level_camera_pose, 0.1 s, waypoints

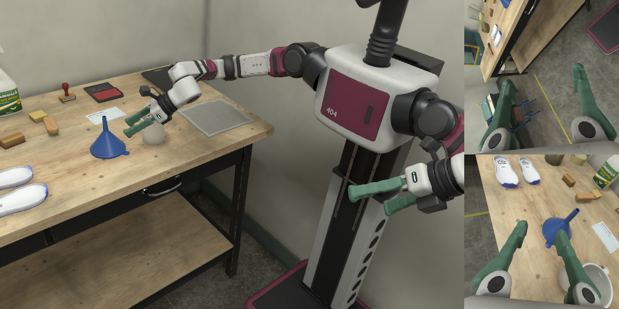R -258 658 1050, -81 57 -11, -14 0 99, 50. L 299 484 566, -59 72 37, 81 51 29, 100. Camera 792, 4 57 82, 100 -7 0
R435664513419557489486500599050 L575621392441572537581551529100

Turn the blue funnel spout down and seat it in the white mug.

R431662519422563501502501600050 L575621391442573536581551528100
